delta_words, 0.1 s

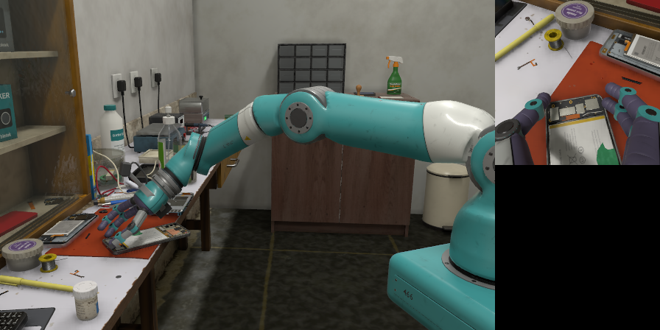R -258 342 815, -71 59 -38, -45 2 89, 58, tips 0 -37 122, 10 37 123, -10 34 123. Camera 369, 0 25 97, 100 1 0

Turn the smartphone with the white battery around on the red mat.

R right 11 up 9 away 7 tipaway 2 tipleft 1 close 1t500500500i500500500m500498499
